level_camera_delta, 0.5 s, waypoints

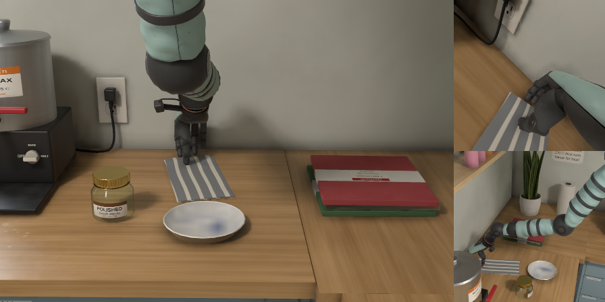R -97 491 1310, 0 100 -2, -20 2 98, 37, tips 15 20 124, 23 72 125, 5 72 125, -13 73 122, -34 74 109. Camera 505, 0 34 94, 100 0 0

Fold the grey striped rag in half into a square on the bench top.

R501503492500500500487t500506500i500493500m500491500r500490500l502490500
